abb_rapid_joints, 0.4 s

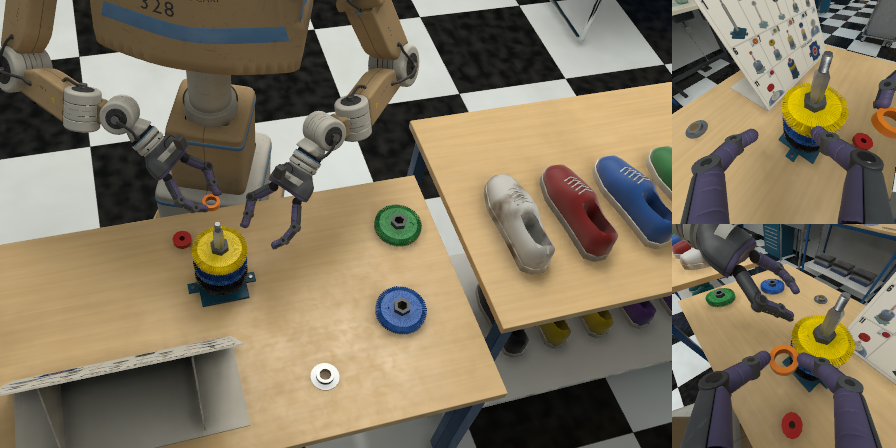R joints 21 18 -54 109 -39 -39 130, 311 63 175, 28 75 -59, 94 -35 0, 30, tips 0 -24 146, 0 23 146. L joints -17 26 -12 125 -27 -41 119, 365 181 162, 70 -41 -59, -51 -86 0, 61, tips 0 39 146, 0 -38 147. Torso joints 618. Base. Camera 1205 317 1381, -59 1 -81, -11 99 9
T_ROB_R: MoveAbsJ [20.7,18.0,-54.0,109.5,-39.3,-38.8,130.1], vmax, fine, tool0;
T_ROB_R: g_MoveTo 29.7;
T_ROB_R: Set_thumb [0.0,-23.5,145.7];
T_ROB_R: Set_index [0.0,22.8,146.2];
T_ROB_L: MoveAbsJ [-17.3,25.9,-11.7,125.2,-26.6,-40.7,119.0], vmax, fine, tool0;
T_ROB_L: g_MoveTo 60.9;
T_ROB_L: Set_thumb [0.0,39.4,146.4];
T_ROB_L: Set_index [0.0,-38.1,146.9];
Set_torso [617.8];
Set_base [0.0,0.0,0.0];

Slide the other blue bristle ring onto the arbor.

T_ROB_R: MoveAbsJ [32.9,11.8,-48.8,107.9,-53.9,-42.7,147.7], vmax, fine, tool0;
T_ROB_R: g_MoveTo 15.1;
T_ROB_R: Set_thumb [0.0,-13.6,142.8];
T_ROB_R: Set_index [0.0,6.9,141.6];
T_ROB_L: MoveAbsJ [-25.4,29.4,-1.8,120.5,-20.8,-31.3,119.7], vmax, fine, tool0;
T_ROB_L: Set_thumb [0.0,39.3,146.4];
